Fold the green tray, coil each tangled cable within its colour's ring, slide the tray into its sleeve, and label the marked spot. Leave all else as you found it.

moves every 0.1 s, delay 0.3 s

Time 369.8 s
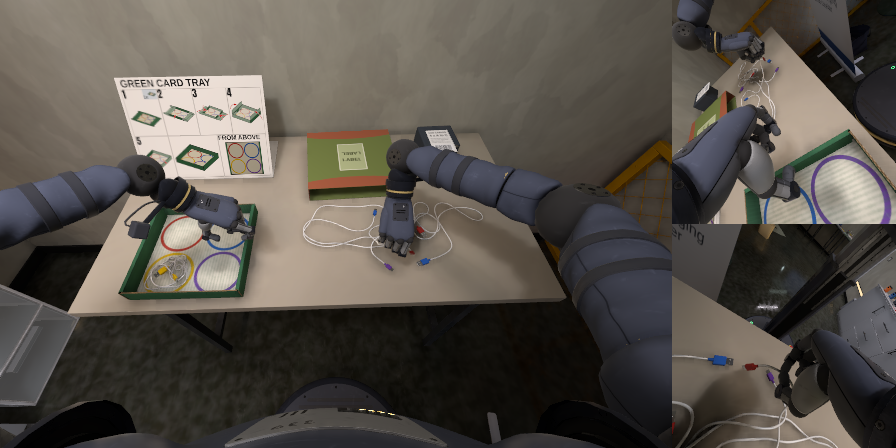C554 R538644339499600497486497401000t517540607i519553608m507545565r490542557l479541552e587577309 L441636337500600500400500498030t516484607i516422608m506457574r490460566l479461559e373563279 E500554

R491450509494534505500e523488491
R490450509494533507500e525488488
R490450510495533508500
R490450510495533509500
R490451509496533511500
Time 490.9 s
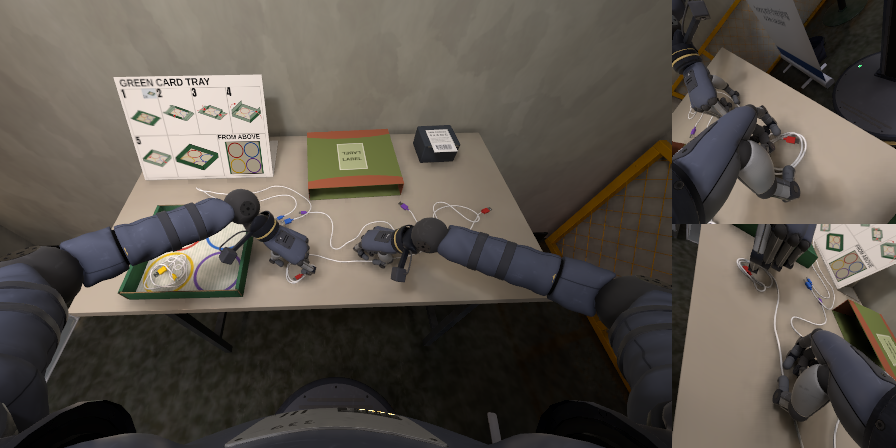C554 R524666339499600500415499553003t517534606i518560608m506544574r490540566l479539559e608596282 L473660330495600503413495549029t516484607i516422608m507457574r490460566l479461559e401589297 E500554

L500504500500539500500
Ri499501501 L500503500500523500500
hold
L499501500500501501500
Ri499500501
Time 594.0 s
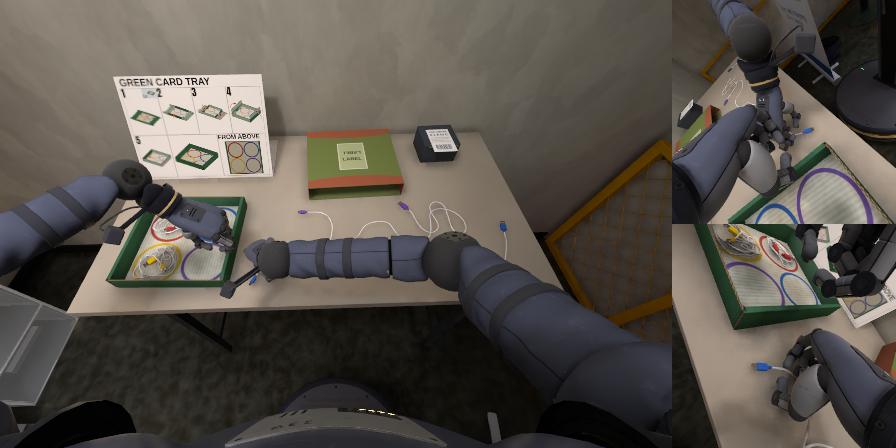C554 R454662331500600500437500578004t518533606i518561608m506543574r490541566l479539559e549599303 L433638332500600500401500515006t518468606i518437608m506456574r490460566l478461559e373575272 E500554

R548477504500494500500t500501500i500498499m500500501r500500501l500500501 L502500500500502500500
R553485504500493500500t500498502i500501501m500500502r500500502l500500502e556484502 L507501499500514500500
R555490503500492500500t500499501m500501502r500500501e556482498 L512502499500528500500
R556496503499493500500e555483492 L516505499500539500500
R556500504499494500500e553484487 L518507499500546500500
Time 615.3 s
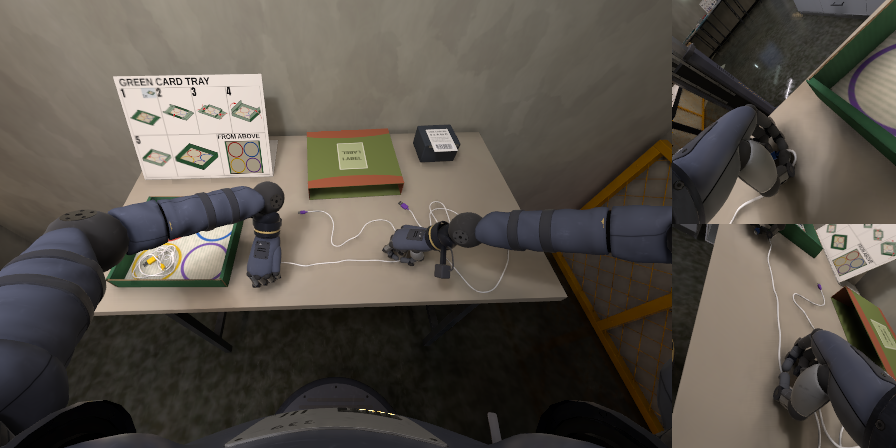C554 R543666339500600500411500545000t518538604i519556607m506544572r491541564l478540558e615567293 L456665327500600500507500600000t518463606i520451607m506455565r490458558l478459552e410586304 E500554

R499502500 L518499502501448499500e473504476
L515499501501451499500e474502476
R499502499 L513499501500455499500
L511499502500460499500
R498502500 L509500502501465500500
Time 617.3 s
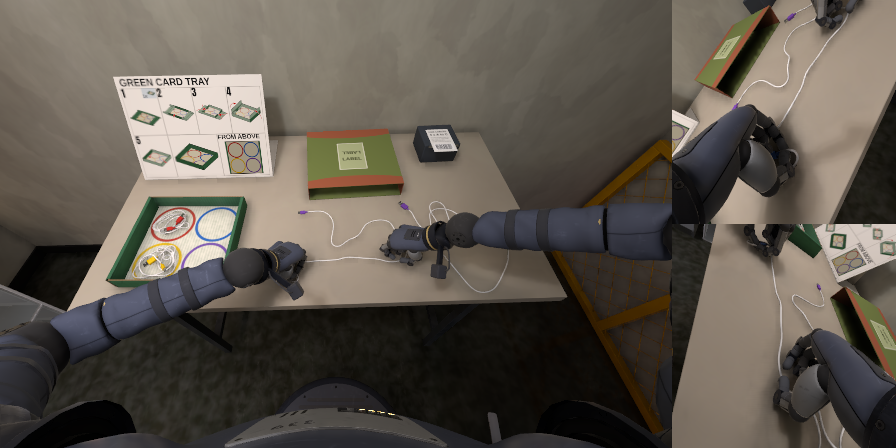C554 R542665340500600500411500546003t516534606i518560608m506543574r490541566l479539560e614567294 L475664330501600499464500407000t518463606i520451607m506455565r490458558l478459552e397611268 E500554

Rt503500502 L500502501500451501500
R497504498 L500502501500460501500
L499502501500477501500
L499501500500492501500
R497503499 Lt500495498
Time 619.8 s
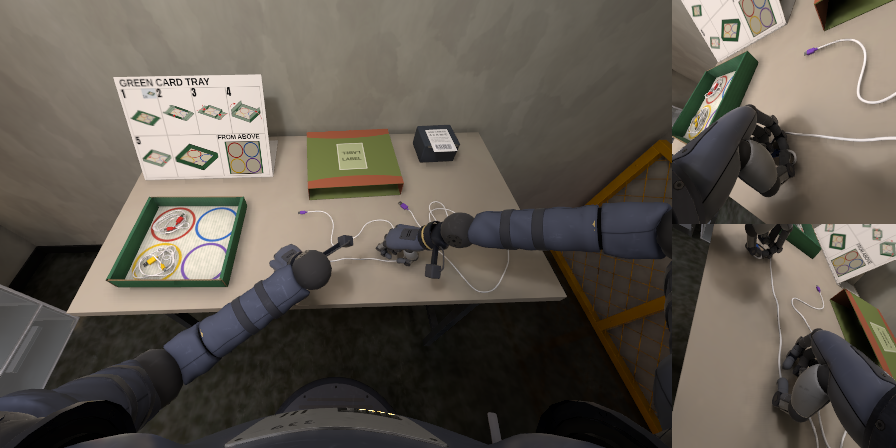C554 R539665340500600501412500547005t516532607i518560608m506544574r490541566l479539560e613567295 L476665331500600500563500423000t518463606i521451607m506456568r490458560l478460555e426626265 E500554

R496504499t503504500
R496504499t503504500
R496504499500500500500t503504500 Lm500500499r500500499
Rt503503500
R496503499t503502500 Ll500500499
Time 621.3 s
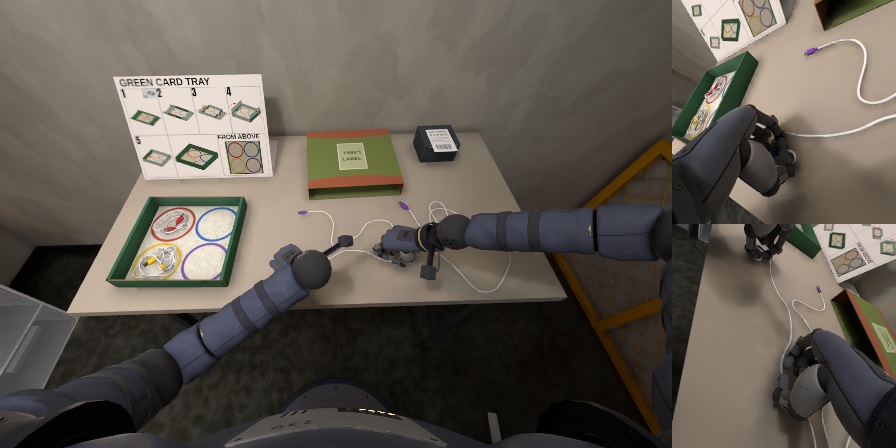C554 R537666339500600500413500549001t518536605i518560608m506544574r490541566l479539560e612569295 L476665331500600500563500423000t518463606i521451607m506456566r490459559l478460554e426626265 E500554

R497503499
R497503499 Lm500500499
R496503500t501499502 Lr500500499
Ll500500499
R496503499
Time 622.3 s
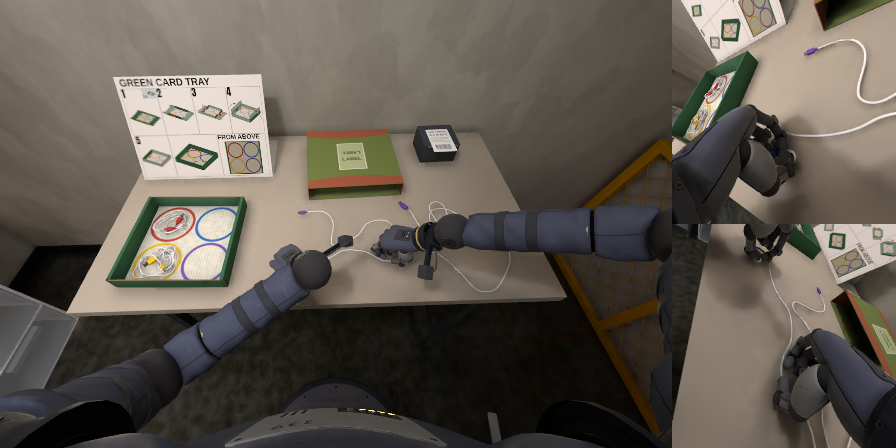C554 R536665339500600500413500549004t517533606i518560608m506544574r490541566l479539560e612570295 L476665331500600500563500423000t518463606i521451607m506455565r490458557l478459552e426626265 E500554

R496503499
Rt503502500
hold
R497503499
Rt502502500
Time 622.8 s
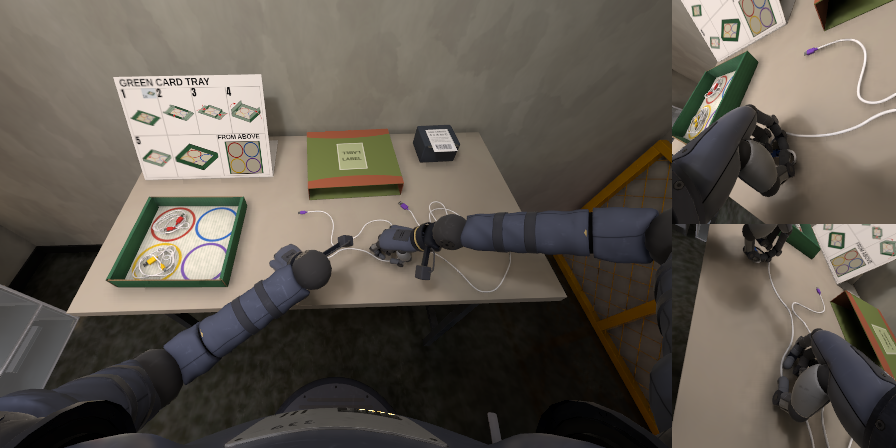C554 R535665339500600501413500550004t517533606i518560608m506544574r490541566l479539560e612571295 L476665331500600500563500423000t518463606i521451607m506455565r490458557l478459552e426626265 E500554

R498503499
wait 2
R497502499i500499500
R496502499
Rt501502501
R497502500
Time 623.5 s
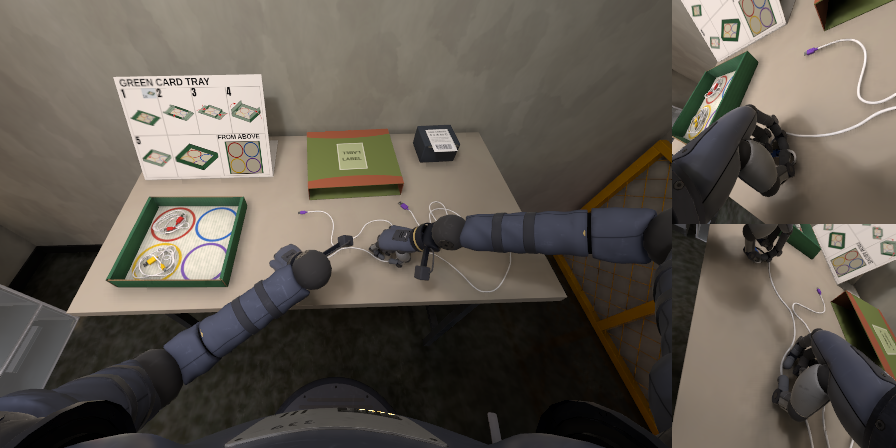C554 R535666339500600500413500550003t518534605i518560608m506544574r490541566l479539560e611571295 L476665331500600500563500423000t518463606i521451607m506455565r490458557l478459552e426626265 E500554

R496502500499501501500
hold
R496503500
Rt501500501
R496502499t500500501
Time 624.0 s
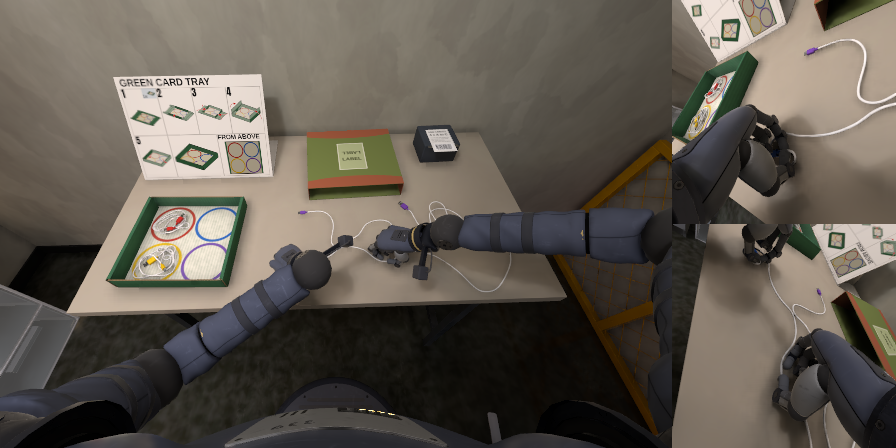C554 R534666339500600500414500550001t518535605i518560608m506543574r490541566l479539560e611571295 L476665331500600500563500423000t518463606i521451607m506455565r490458557l478459552e426626265 E500554

R496502499500500500500
R496503500
R496503500
hold
R496503499
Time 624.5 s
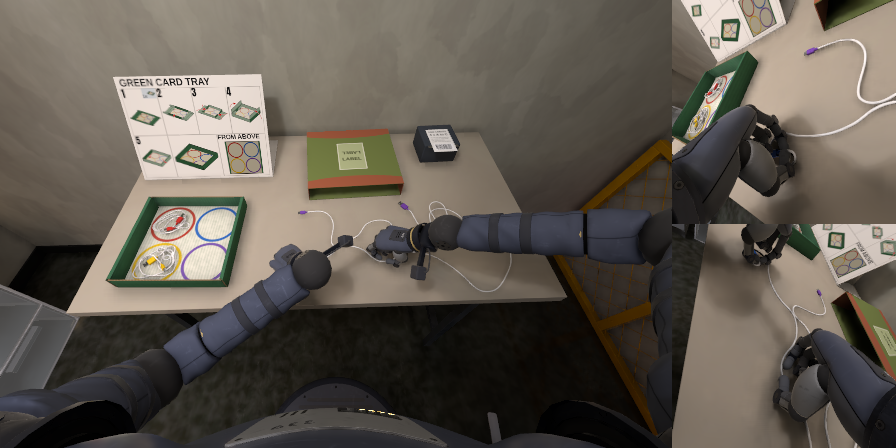C554 R533666339500600500414500550002t517534605i518559608m506543574r490541566l479539560e611572295 L476665331500600500563500423000t518463606i521451607m506455565r490458557l478459552e426626265 E500554

R496502499500501500500
R496503499t502501501
R497503500
R496502500i500501500
hold
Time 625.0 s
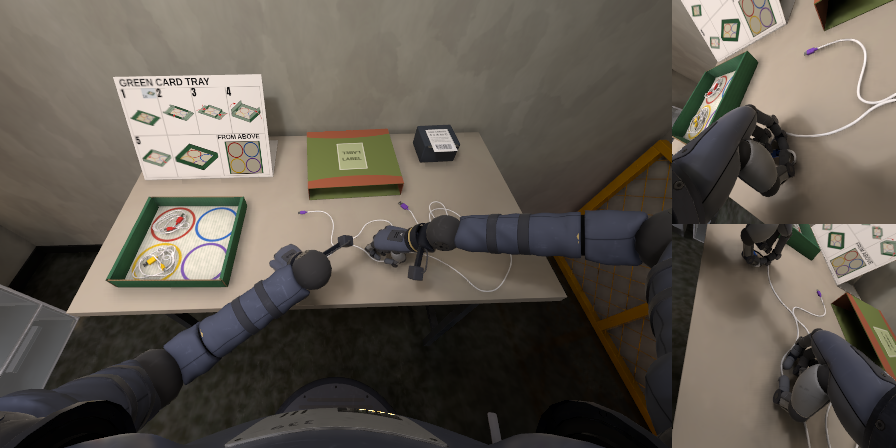C554 R532666339500600500414500551002t517534605i518559608m506543574r490541566l479539560e610573295 L476665331500600500563500423000t518463606i521451607m506455565r490458557l478459552e426626265 E500554

R497503499
hold
hold
Rt502500502 Lm500500501r500500501l500500501
Lt500499499i499498499m500501504r500500503l501501503
Lt500502500i499492501m500502508r500501504l500501503
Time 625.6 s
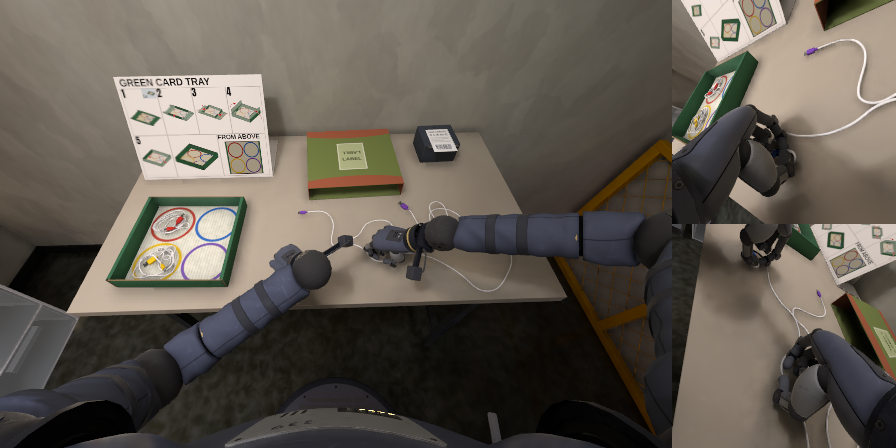C554 R531666339500600500414500551002t517535605i518560608m506544574r490541566l479539560e610573295 L476665331500600500563500423000t518463606i521451607m506455565r490458557l478459552e426626265 E500554

Lt500503500i499490501m500501508r500502507l500502506
Li497491500l500501504
Li498495500r500501504l501501504
Li499499500
hold
hold
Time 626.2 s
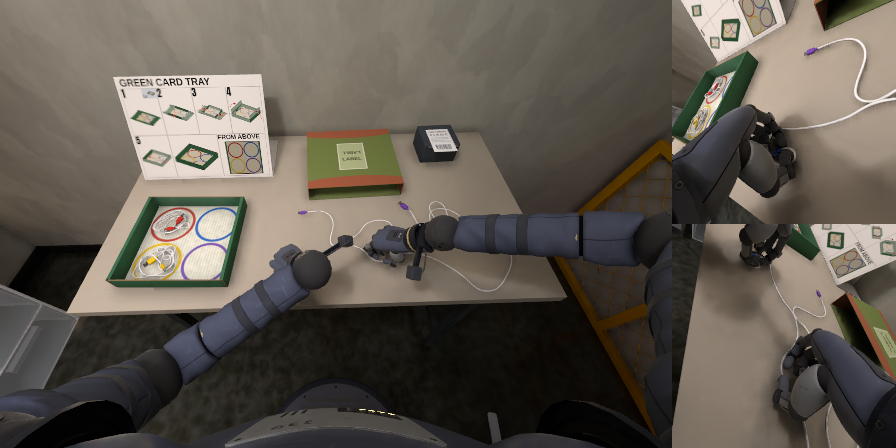C554 R531665339500600500414500551002t517535605i518560608m506544574r490541566l479539560e610573295 L476665331500600500563500423001t518466606i519441608m506457573r490460564l478461558e426626265 E500554

hold
hold
L500497501500501500500e496498504
L500493501500502500500
L499490500500502500500
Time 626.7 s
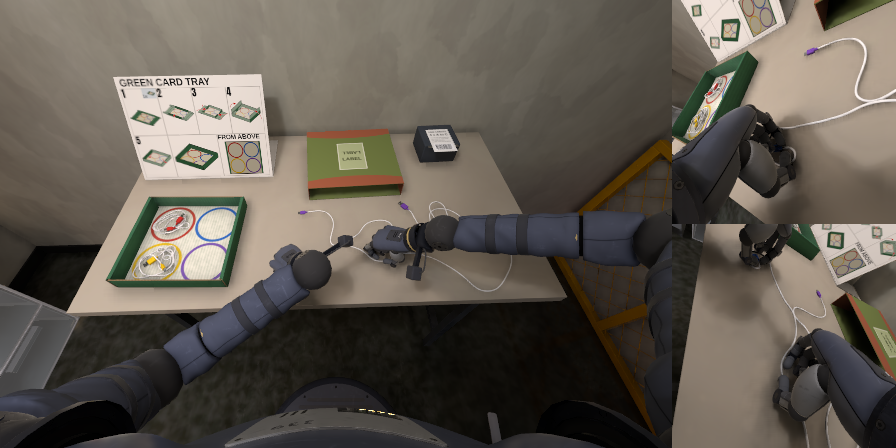C554 R531665339500600500414500551002t517535605i518560608m506544574r490541566l479539560e610573295 L476665331500600500563500423002t518466606i518440608m506457574r490460566l479461560e426626265 E500554

L499489500500502500500
hold
Rt503499501 L500498500
hold
hold
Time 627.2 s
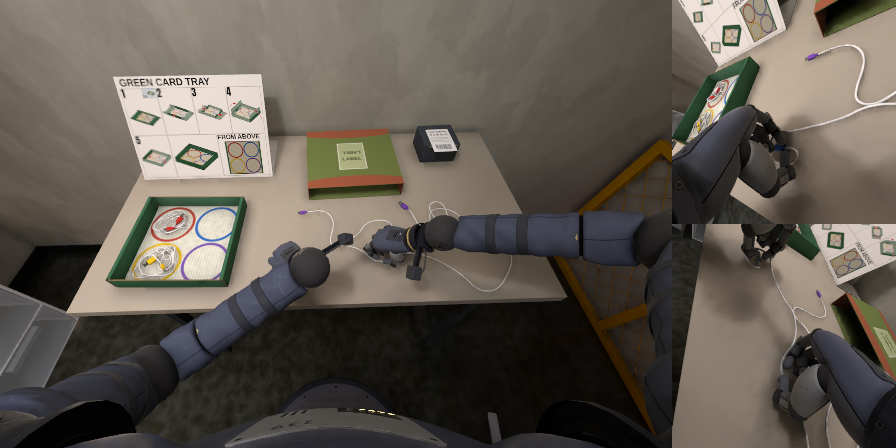C554 R531665339500600500414500551002t517535605i518560608m506544574r490541566l479539560e610573295 L475660331500600501561501421002t518466606i518440608m506457574r490460566l479461560e424625266 E500554

L499498500500516499500t500504500i500496500
Rt502500502 L499496500499533499500t499512502i498488500
L497496499499545500500t497517501i498483500e448479502
L497497499500552500500e443470505
L498498499500555500500t499507499
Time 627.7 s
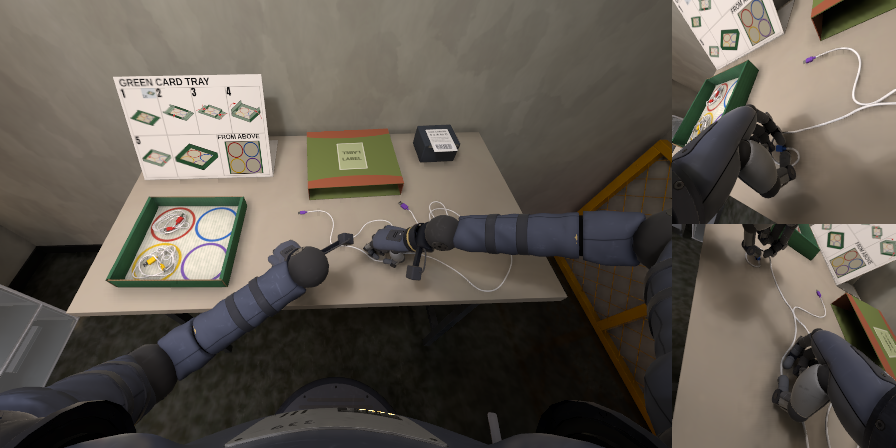C554 R531665339500600500414500551003t518534605i518560608m506544574r490541566l479539560e610573295 L475660331500600500548500412006t518468606i518438608m506457574r490460566l479461560e417623266 E500554

L499499499500555499500
L500499500499552499500
L499499500499549499500
L499500501499544499500
Rt501500501 L499500501499539499500
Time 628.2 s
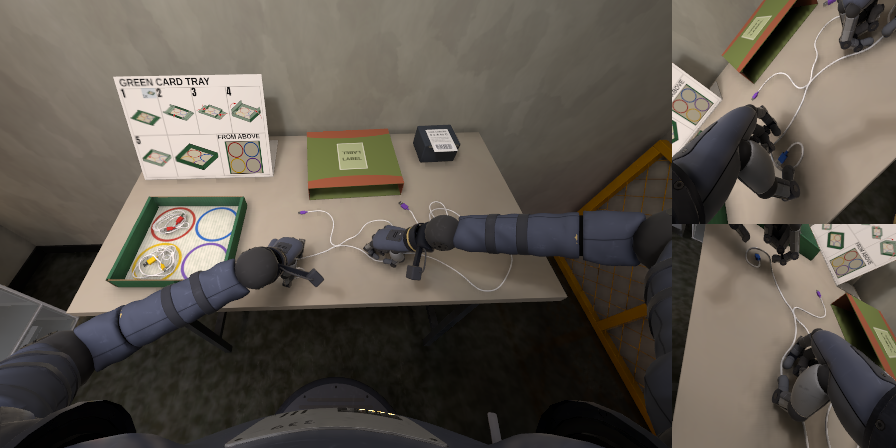C554 R531665339500600500414500551003t518534605i518560608m506544574r490541566l479539560e610573295 L475659330499600500457499410029t516484607i516422608m506457574r490460566l479461560e392605271 E500554

L500499501500535500500
L499499501500534500500
L500499501499534500500
L500500501499536500500
L501500500500540501500
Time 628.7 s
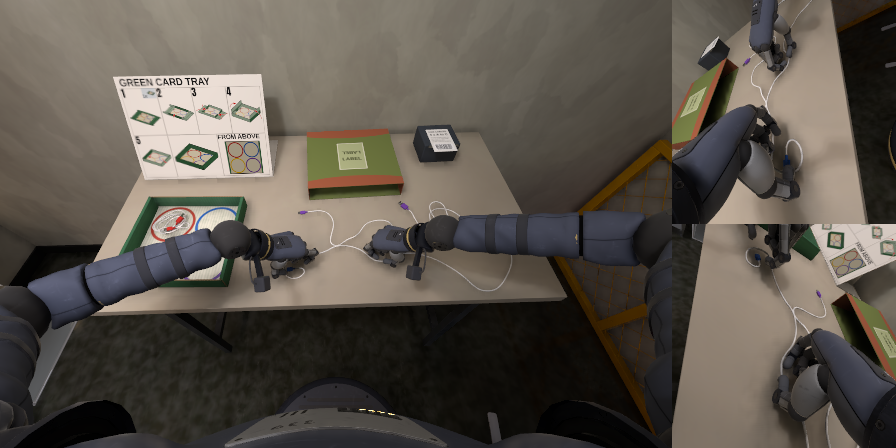C554 R531665339500600500414500551003t518534605i518560608m506544574r490541566l479539560e610573295 L475658330498600500407498463029t516484607i516422608m506457574r490460566l479461560e388592282 E500554

L501500499500545501500
L501501500500550501500
L501502500500552501500e535497530
L501504500501548501500
Rt502500502 L500505500501540501500
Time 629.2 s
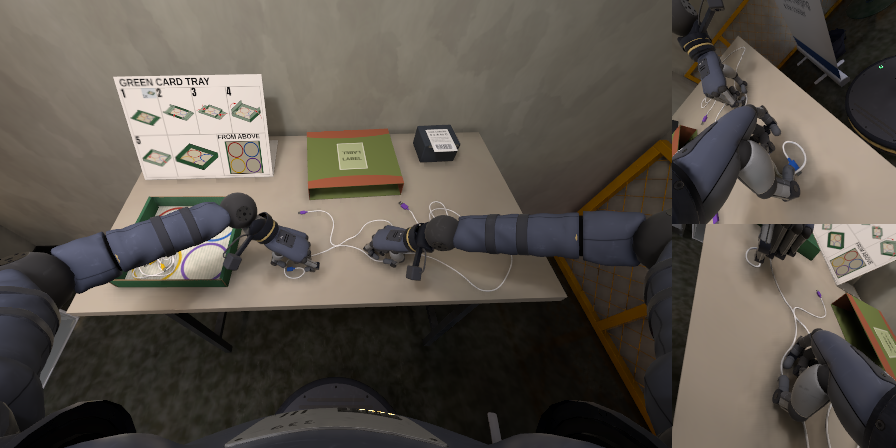C554 R531665339500600500414500551003t517534605i518560608m506544574r490541566l479539560e610573295 L475658330497600501406496535029t516484607i516422608m506457574r490460566l479461560e399590294 E500554

L500504500500524501500
hold
hold
hold
R498503499500501500500 L499500502500506500500t501496500i500504500
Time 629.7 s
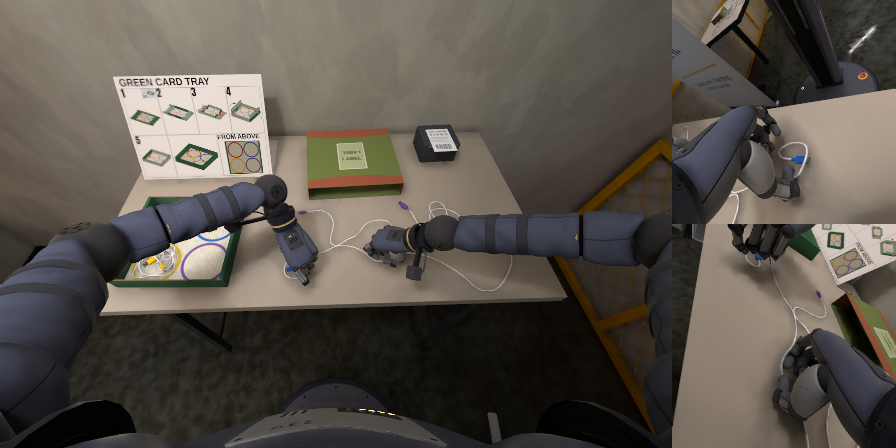C554 R531665339500600500414500551002t518535605i518560608m506544574r490541566l479539560e610573295 L475660330498600504447495585029t516484607i516422608m506457574r490460566l479461560e410589302 E500554

L499500504500512500500t501495500i500505500
R499503499499502500500 L500500505500514500500i501505500
L499500505500513500500t501497500i501505500
R499503499500502500500 L499500505500514500500t500498500
L499501505499513500500t500498500
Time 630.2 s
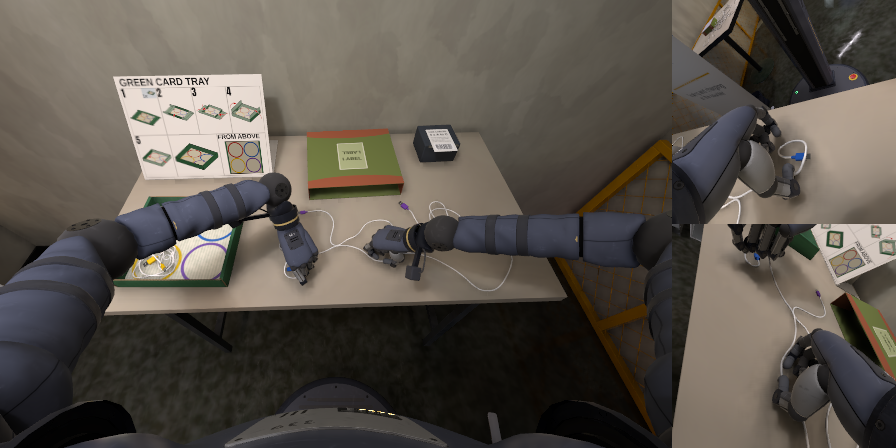C554 R531665339500600500415500552003t517534605i518560608m506544574r490541566l479539560e610574295 L475660331498600504456495590024t516481607i516425608m506457574r490460566l479461560e413589304 E500554

R498503499500502501500t501500501 L500507503499508500500i500501500
L500512501500503500500t500500499i500502499
L500513500t500498499i500504499m500500498r500499498l500499498
L499511501500497500500t500499500i500501500m500500501r500499500l500499500
L499507501500484500500t500499500i500499500m500500501r500500501e490502494
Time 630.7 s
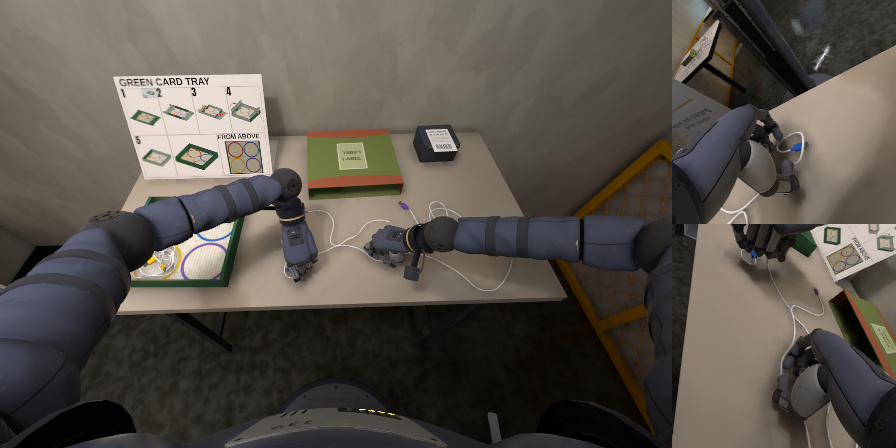C554 R531665339500600500416500555003t518534605i518560608m506544574r490541566l479539560e611575294 L475661333499600504476496597018t517477607i517430608m506457574r490460566l479461560e419588307 E500554

L498502500500469500500l500500501e476502489
L497501500500457500500i500498501
L496501500500450500500t501500501
L496501500501449500500i499499501e460503473
L496501500501452500500i499499501e464500474
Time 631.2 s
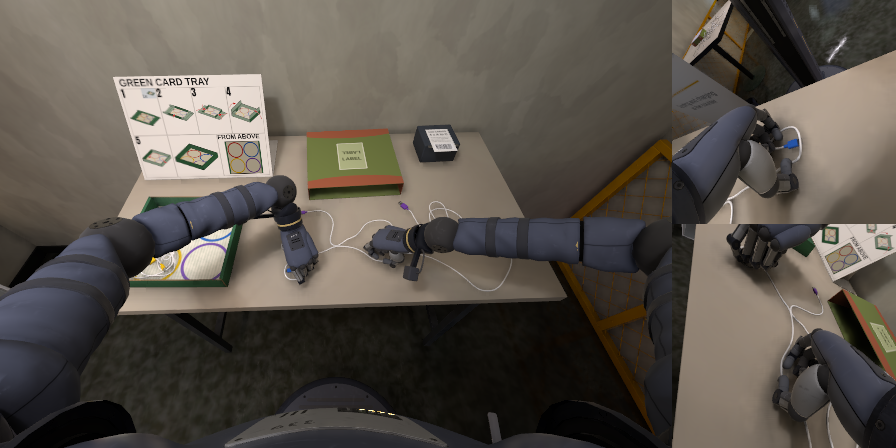C554 R531665339500600500417499555003t517534605i518560608m506544574r490541566l479539560e611575293 L475665333497600504449496586016t516475606i517432607m506457574r490460566l479460560e412591302 E500554

R499503499 L497501500500456499500e470499477
L497502500500460499500
L497502500500464499500
L497502500500468500500
L498502500500471500500
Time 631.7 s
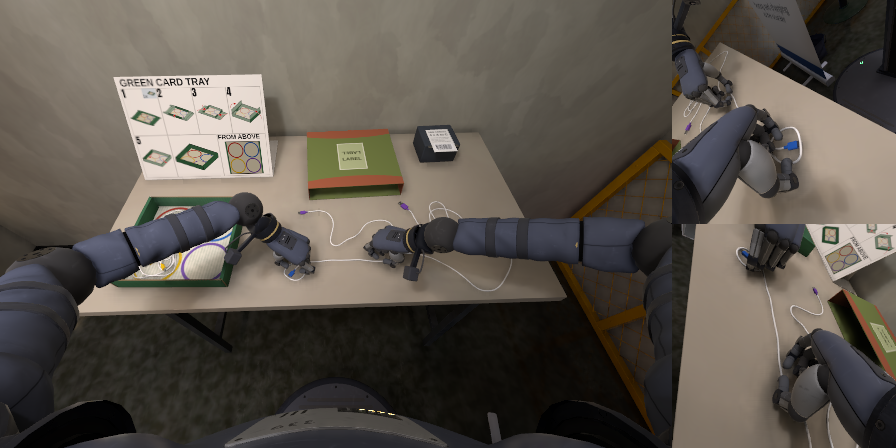C554 R531665339500600500417500555003t517534605i518560608m506544574r490541566l479539560e611576294 L473665333495600500402495517016t517475606i517431608m506457574r490460566l479460560e395592290 E500554

L498502499501473500500
L498502499501473500500t501502500
L497502500500473501500
L497502500500473501500t501503501
L497502500500471501500t500501500
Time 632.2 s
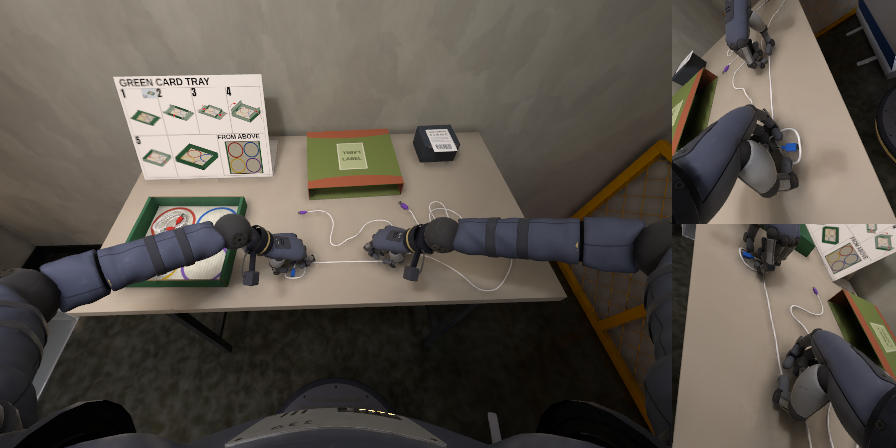C554 R531665339500600500417500555002t518535605i518560608m506544574r490541566l479539560e611576294 L473665333496600499407496462015t517474606i517431608m506457574r490460566l479460560e389593282 E500554

L497502500500468501500
Rt501499502 L496502500500464501500t499499500
Rt501498502 L496502500500459501500
L496502500500456501500
L496502500500456501500
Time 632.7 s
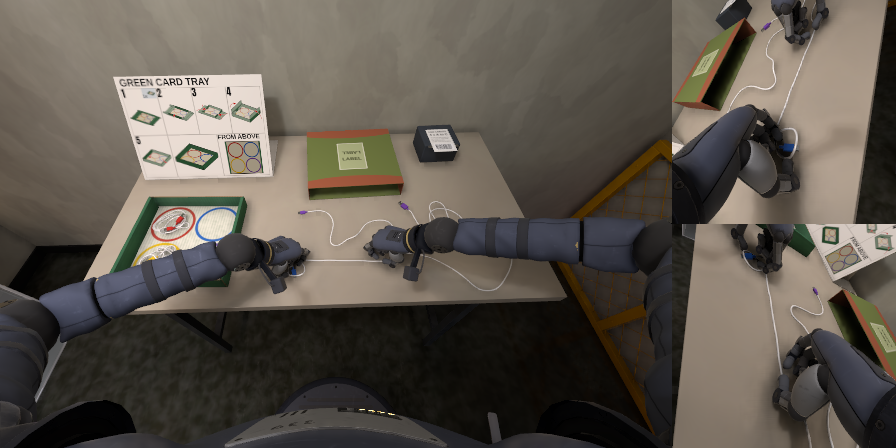C554 R531665339500600500417499555002t518535605i518560608m506544574r490541566l479539560e611576294 L472665332498600496435496424017t518476606i517431608m506457574r490460566l479460560e390600275 E500554

L496500500500461501500e528524493
L498493500500478501500e516511500
L500487500500499501500
L500486501500524501500
L499491501500544501500
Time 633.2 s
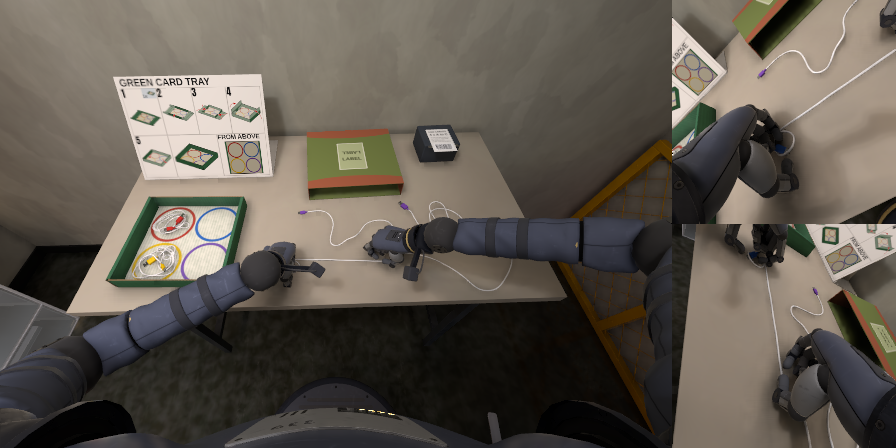C554 R531665339499600500417499555002t518535605i518560608m506544574r490541566l479539560e611575294 L471664332501600496507496400016t517476607i517431608m506457574r490460566l479460560e402615267 E500554

Rt500498502 L498495501500552501500
L499497501500551500500
Rt500498502 L500499501499546499500
L500500501500541499500
L501500500500537499500
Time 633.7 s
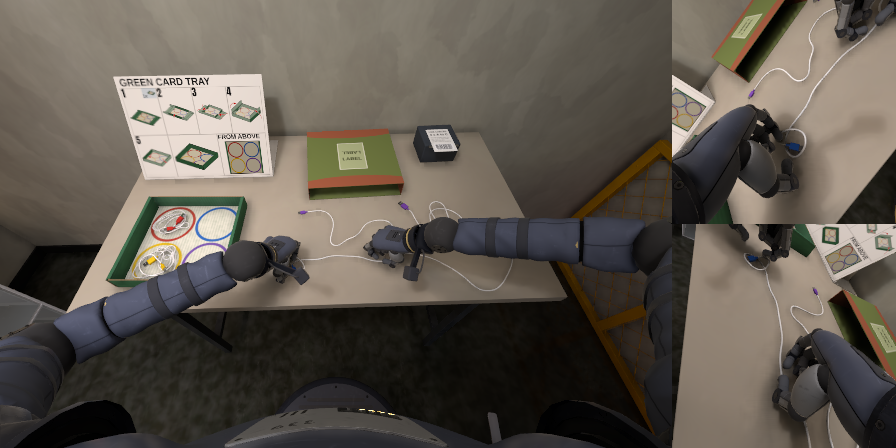C554 R531665339500600500417500555002t518535605i518560608m506544574r490541566l479539560e611575293 L471660332497600497449495414017t517476607i517430608m506457574r490460566l479460560e389601273 E500554

L501499500500535500500
L501499500500536500500
L502500499499537500500
L502501499499540500500
L502500499500544499500
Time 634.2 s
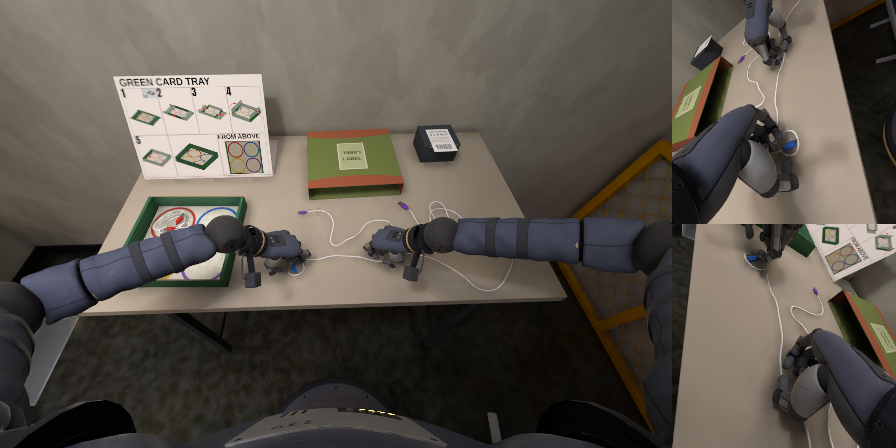C554 R531665339500600500417500555002t518534605i518560608m506544574r490541566l479539560e611576293 L471659332495600499405495468017t517476607i517430608m506457574r490460566l479460560e388590283 E500554

L502500498500549499500
L502500498500553500500
L502501499500556501500e538496532
L502502499500555501500
L501503500500549500500
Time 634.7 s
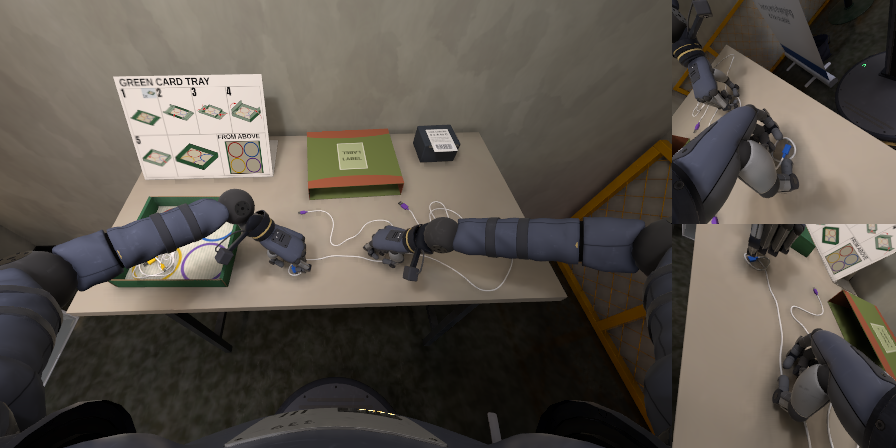C554 R531665339500600500417500555003t517534605i518560608m506544574r490541566l479539560e611576293 L472660331496600502411496546017t517476607i517430608m506457574r490460566l479460560e400590295 E500554

L500504500500540500500
Rt500497503 L499503500500524501500
hold
hold
hold
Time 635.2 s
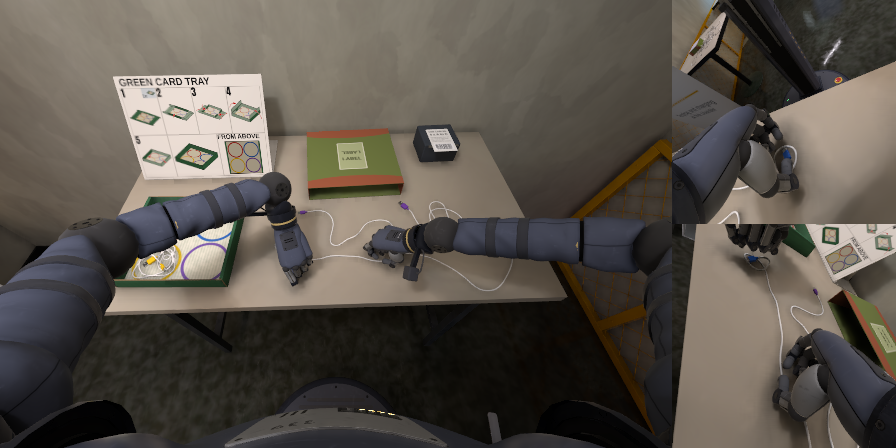C554 R531665339500600500417499555002t518535605i518560608m506544574r490541566l479539560e611575293 L472660330500600504473496596017t517476607i517430608m506457574r490460566l479460560e414589304 E500554

L507501504500502500500t501496500i501504500
L513502508500505500500t500498499i500503498m500500499r500500499
L515505510500506500500t500498500i500503500m500499500
L512508509500506500500t500500499i500502499
L507510506t500498499i500504499m500500497r500500497l500500498
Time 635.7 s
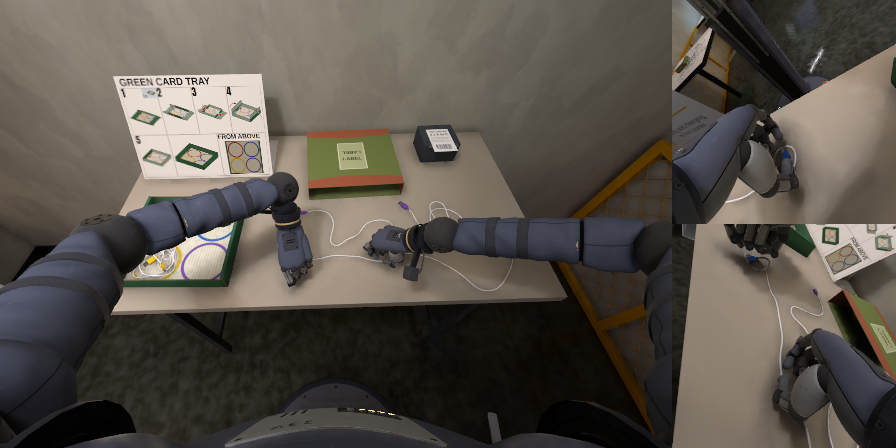C554 R531665339500600500417500555003t517534606i518560608m506544574r490541566l479539560e611575294 L473661331499600505481495598016t517475607i517431608m506457574r490460566l479460560e417589306 E500554

L502510502t500501500i500501500m500501500r500500501l500501500e508500502
L500507500t500498500i500503500m500500499r500500499l500500499
Rt501498502 Lt500499501i499498501m500500502r500500502l500500501
hold
hold
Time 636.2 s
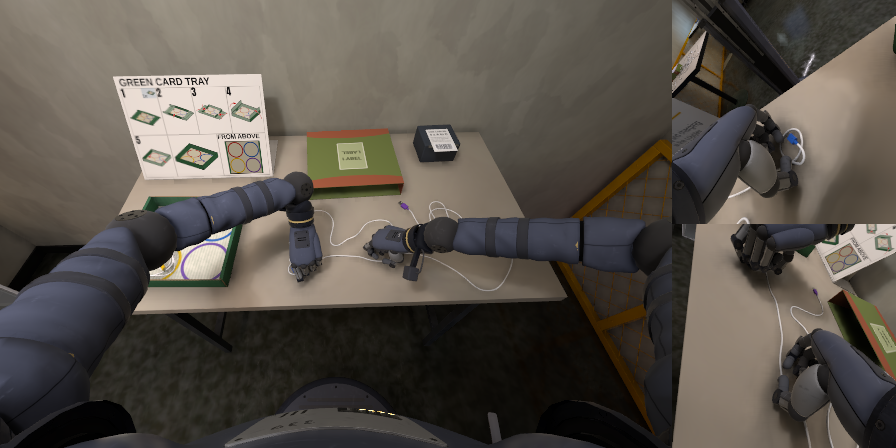C554 R531665339500600500417499555003t517534606i518560608m506544574r490541566l479539560e611576294 L478665334500600504489496599011t517472605i518436607m506457573r490460565l479461559e426589308 E500554

L499503500500484500500t500505501i499493501
R500503499 L498503499500467500500t499510501i498488501
Rt500497502 L496503498500454500500t499511501i498487501
L494503498500448500500t500510502i498488502e457507477
L494503498500447499500t501508502i498489502e455505474
